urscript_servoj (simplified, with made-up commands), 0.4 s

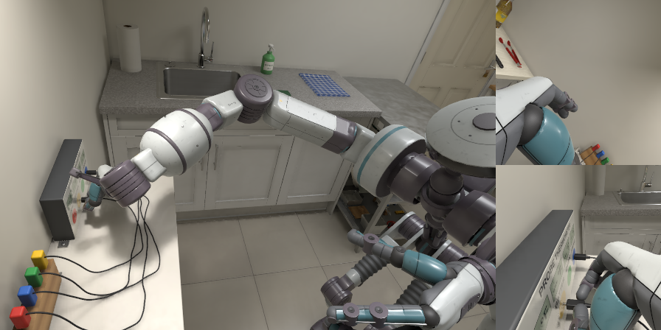R joints -32 139 55 71 67 -92 157, 941 -536 956, 48 -26 -84, -48 -88 1, 0, tips 23 42 133, 27 71 136, 9 55 79. L joints 98 36 -22 135 41 -89 122, 685 85 1253, 51 -84 -21, -85 -53 5, 119, tips 21 14 152, 30 -130 154, 6 -130 154. Torso joints 285. Base. Camera 987 186 1612, -51 -62 -60, -83 54 14
right: servoj([-0.5630, 2.4329, 0.9570, 1.2329, 1.1621, -1.6084, 2.7347])
right: rq_move(254)
right: set_thumb([0.023, 0.042, 0.133])
right: set_index([0.027, 0.071, 0.136])
right: set_middle([0.009, 0.055, 0.079])
left: servoj([1.7052, 0.6277, -0.3827, 2.3542, 0.7167, -1.5576, 2.1364])
left: rq_move(0)
left: set_thumb([0.021, 0.014, 0.152])
left: set_index([0.030, -0.130, 0.154])
left: set_middle([0.006, -0.130, 0.154])
set_torso([0.285])
set_base([0.000, 0.000, 0.0000])

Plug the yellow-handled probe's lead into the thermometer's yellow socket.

right: servoj([-0.5647, 2.4344, 0.9572, 1.2290, 1.1631, -1.6068, 2.7322])
right: rq_move(243)
right: set_thumb([0.024, 0.039, 0.133])
right: set_index([0.027, 0.074, 0.135])
set_base([0.000, 0.000, 0.0001])
